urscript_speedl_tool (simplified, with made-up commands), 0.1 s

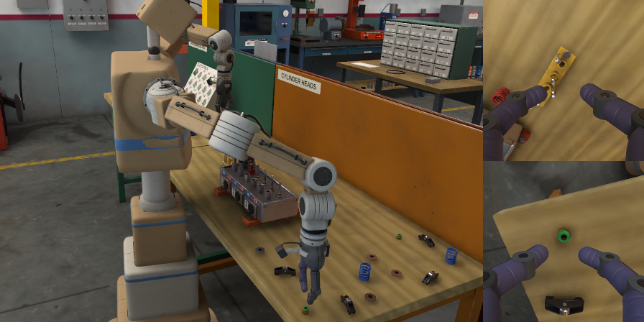R 177 689 888, -1 100 0, -18 0 98, 27, tips 0 -22 146, 0 21 146. L -63 519 1870, 0 100 0, 51 0 86, 30, tips 0 23 146, 0 -23 147. Base. Camera 750, 1 37 93, 100 -3 0

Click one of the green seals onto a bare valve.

right: speedl(in_tool([0.001, 0.000, 0.063, 0.00, 0.00, 0.00]), a=5)
right: rq_move(200)
right: set_thumb([0.000, 0.000, 0.000])
right: set_index([0.000, 0.000, 0.000])
left: speedl(in_tool([-0.001, -0.004, -0.002, 0.00, 0.00, 0.00]), a=5)
left: rq_move(194)
left: set_thumb([0.000, 0.000, 0.000])
left: set_index([0.000, 0.000, 0.000])
set_base([0.000, 0.000, 0.00])
